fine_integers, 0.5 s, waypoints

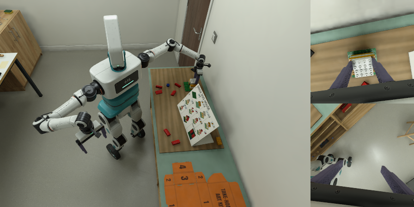R 304 -402 332, 0 0 -100, 0 -100 0, 128. L 302 704 98, 0 0 -100, 73 -69 0, 62. Base. Camera 876 -525 1336, -41 47 -78, 72 69 3
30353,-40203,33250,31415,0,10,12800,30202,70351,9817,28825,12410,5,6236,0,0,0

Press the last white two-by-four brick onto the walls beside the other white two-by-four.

30351,-40201,33252,31415,0,11,12800,30155,70173,9173,28822,12398,0,5237,-1,-1,3
